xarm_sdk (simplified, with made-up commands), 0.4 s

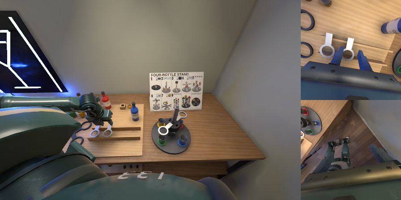R 309 -278 460, 0 0 -100, 0 -100 0, 110. L 287 442 115, 22 10 -97, 52 -85 3, 42. Base. Head 30 40. Camera 102 43 595, 66 38 -64, 50 -87 0
right.set_servo_cartesian([309.4, -277.8, 460.2, -180.0, -0.1, 0.0])
right.set_gripper_position(850)
left.set_servo_cartesian([286.7, 441.7, 115.0, 178.2, -13.7, 32.0])
left.set_gripper_position(326)
base.move(0.0, 0.0, 0.0)
head.move(30.0, 40.1)

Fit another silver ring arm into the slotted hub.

right.set_servo_cartesian([309.8, -278.0, 459.6, -180.0, 0.0, -0.1])
left.set_servo_cartesian([286.3, 444.4, 111.1, 178.7, -13.7, 32.4])
base.move(0.1, 0.0, 0.0)
head.move(29.9, 40.0)
